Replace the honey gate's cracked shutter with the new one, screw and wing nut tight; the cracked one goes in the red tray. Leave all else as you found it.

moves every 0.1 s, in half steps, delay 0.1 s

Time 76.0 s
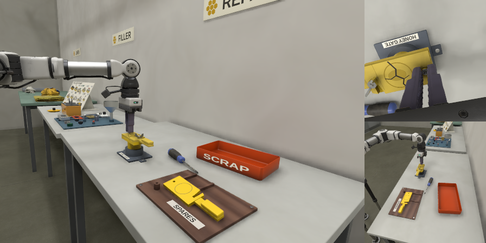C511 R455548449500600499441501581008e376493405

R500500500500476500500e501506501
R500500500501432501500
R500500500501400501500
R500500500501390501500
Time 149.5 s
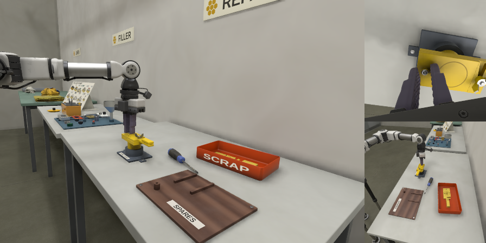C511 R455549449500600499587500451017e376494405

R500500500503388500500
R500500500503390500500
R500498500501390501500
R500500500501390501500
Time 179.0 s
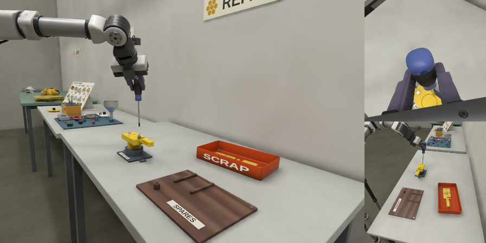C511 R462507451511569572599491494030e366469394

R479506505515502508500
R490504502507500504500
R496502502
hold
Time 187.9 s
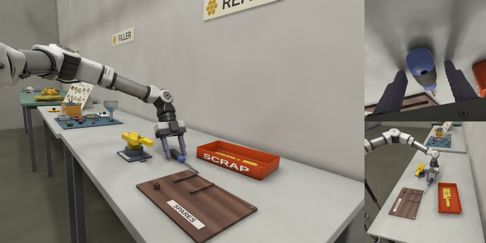C511 R501566435528584454586499552055e413488415

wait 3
R500486500
R500470500
R500454497
R498442496500500500540
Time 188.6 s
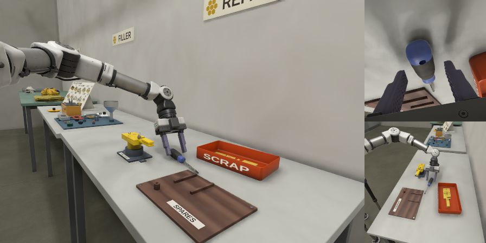C511 R501563435528584454586499552055e413486415

R494430492500500500540
R491422486500500500540
R488416481500500500540
R483414477500500500540
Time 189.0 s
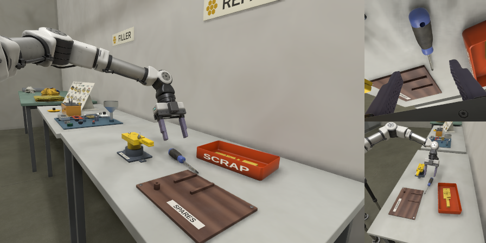C511 R500549433528584454586499552069e409477413

R483418474499500501527
R485428478e474474487
R488446484e477492493
R492464491e483500495
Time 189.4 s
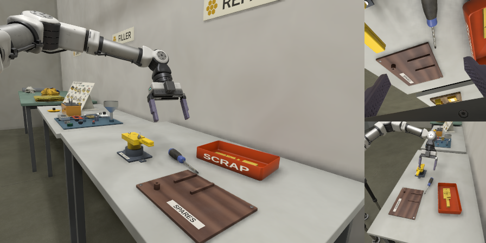C511 R497531428528585455585500552107e403467409

R497480495e493502499
hold
hold
hold
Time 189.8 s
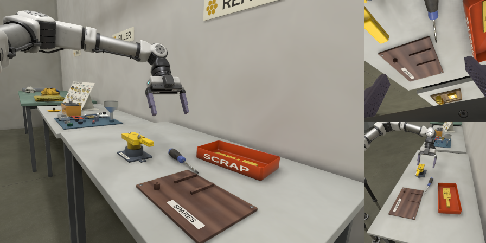C511 R495526427528584454586500552110e401467409

hold
hold
hold
hold
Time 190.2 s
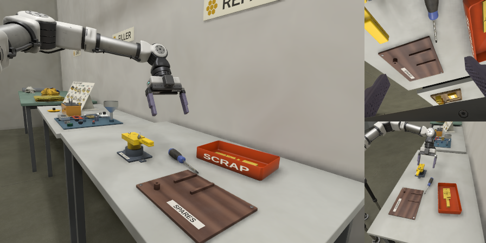C511 R496526427528584454586500552110e401467409

hold
hold
hold
hold
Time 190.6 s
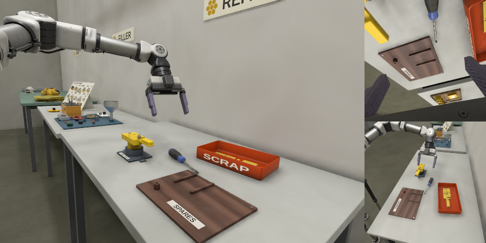C511 R496526427528584454586500552110e401467409

done
